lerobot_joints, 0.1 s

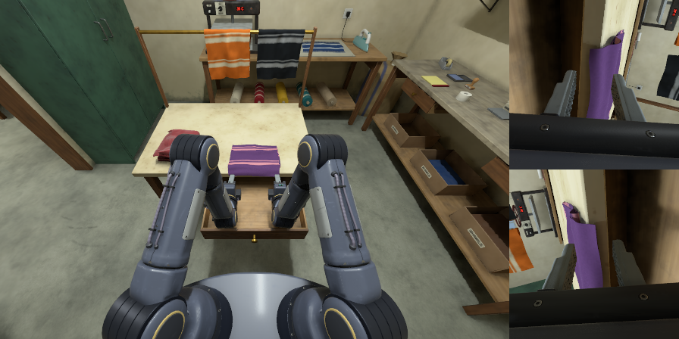R joints -16 70 -9 115 16 -75 -101, 566 -101 810, 95 0 -31, -31 0 -95, 40. L joints -19 71 -13 114 16 -75 -96, 566 101 809, 95 -1 -30, 30 1 95, 39. Torso joints 500. Base. Head 0 50. Camera 51 0 1509, 64 0 -77, 0 -100 0
{"right_j1.pos": -15.9, "right_j2.pos": 70.5, "right_j3.pos": -9.2, "right_j4.pos": 114.5, "right_j5.pos": 16.0, "right_j6.pos": -75.0, "right_j7.pos": -100.6, "right_grip.pos": 36, "left_j1.pos": -19.3, "left_j2.pos": 71.5, "left_j3.pos": -13.1, "left_j4.pos": 114.4, "left_j5.pos": 16.4, "left_j6.pos": -74.6, "left_j7.pos": -96.4, "left_grip.pos": 35, "t1.pos": 499.5, "forward.pos": 0.0, "left.pos": 0.0, "turn_left.pos": 0.0, "pan.pos": 0.0, "tilt.pos": 49.9}

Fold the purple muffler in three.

{"right_j1.pos": -15.7, "right_j2.pos": 71.7, "right_j3.pos": -9.5, "right_j4.pos": 112.9, "right_j5.pos": 15.6, "right_j6.pos": -76.0, "right_j7.pos": -100.4, "right_grip.pos": 36, "left_j1.pos": -19.0, "left_j2.pos": 72.8, "left_j3.pos": -13.6, "left_j4.pos": 112.7, "left_j5.pos": 15.9, "left_j6.pos": -75.5, "left_j7.pos": -96.2, "left_grip.pos": 35, "t1.pos": 499.1, "forward.pos": -0.1, "left.pos": 0.0, "turn_left.pos": 0.0, "pan.pos": 0.1, "tilt.pos": 49.9}
